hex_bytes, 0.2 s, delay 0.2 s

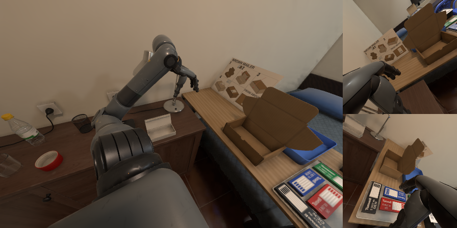R 545 357 10, -1 100 0, -2 0 100, 96, tips 17 -13 122, 29 106 123, 6 107 125, -18 107 121. L 72 289 487, 0 100 0, -88 0 -48, 96, tips 17 13 122, 29 -106 123, 6 -107 125, -18 -107 121. Base. Head 61 42. Camera 555, 0 67 75, 100 0 0

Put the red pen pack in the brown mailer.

8008008008008008000008008008008008008008008008008008008008007FC80180080080000080080080080080080080080080080080080081B800860800800
